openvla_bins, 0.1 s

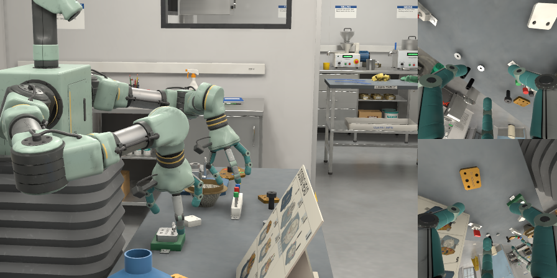R -71 165 1441, 6 81 59, -18 -57 80, 87, tips 0 -52 147, 45 26 146, -45 26 146. L 74 107 1849, 31 94 12, -88 24 42, 80, tips 0 49 146, 41 -24 146, -42 -24 146. Base. Camera 600, 0 -98 -19

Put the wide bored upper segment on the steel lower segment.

126 140 129 113 110 119 158 128 128 128 128 128 128 128 128 128 128 128 128 128 128 128 144 128 128 128 128 128 128 128 128 128 128 128 128
